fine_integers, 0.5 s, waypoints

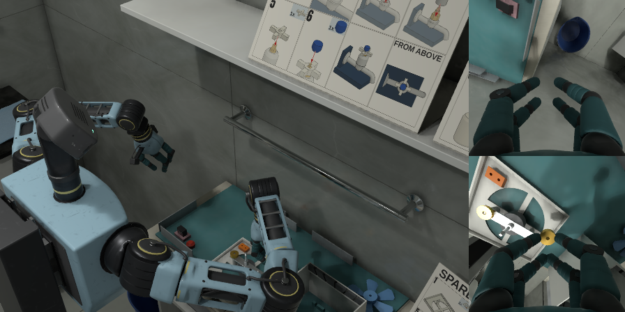R 446 -219 103, 0 -7 -100, 61 -79 6, 18, tips 19 -16 131, 19 18 131, -19 6 131, -19 -6 130. L 447 235 179, 33 0 -94, -36 93 -13, 20, tips 18 18 131, 19 -18 131, -19 -17 131, -19 18 131. Camera -334 -983 1264, 53 60 -60, 72 -69 -5
44620,-21945,10262,29046,9967,-293,1799,1889,-1570,13058,1857,1849,13126,-1857,559,13052,-1857,-572,13013,44657,23455,17931,-5386,27543,-930,1973,1827,1800,13126,1857,-1793,13075,-1857,-1698,13101,-1857,1754,13098

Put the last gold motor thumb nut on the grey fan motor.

42277,-21449,8854,24613,18573,-894,331,1890,-734,12739,1857,149,12526,-1857,-636,12463,-1857,517,12448,44651,23447,17935,-5385,27540,-926,2006,1882,1847,13111,1857,-1831,13131,-1857,-1673,13097,-1857,1778,13129
